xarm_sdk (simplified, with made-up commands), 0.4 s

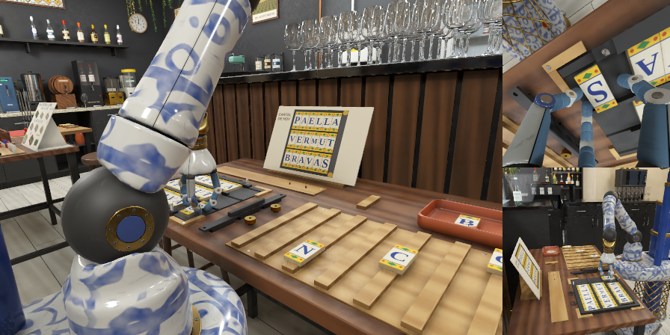R 351 261 8, 1 0 -100, 86 51 1, 44, tips 0 -15 146, 51 30 146, -13 9 147. Base. Camera -63 -344 291, 68 69 -25, 70 -71 -4
arm.set_servo_cartesian([351.1, 260.8, 8.5, 179.6, 0.1, 120.9])
arm.set_gripper_position(261)
arm.move_thumb(0.0, -14.7, 146.5)
arm.move_index(51.4, 29.6, 146.0)
arm.move_middle(-12.6, 8.7, 146.6)
base.move(0.0, 0.0, 0.0)

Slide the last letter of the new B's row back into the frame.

arm.set_servo_cartesian([351.1, 260.8, 8.6, 179.6, 0.1, 120.9])
arm.set_gripper_position(245)
arm.move_thumb(0.0, -15.3, 147.0)
arm.move_index(47.0, 26.9, 146.6)
arm.move_middle(-13.6, 7.4, 146.6)
base.move(-0.1, -0.1, 0.0)
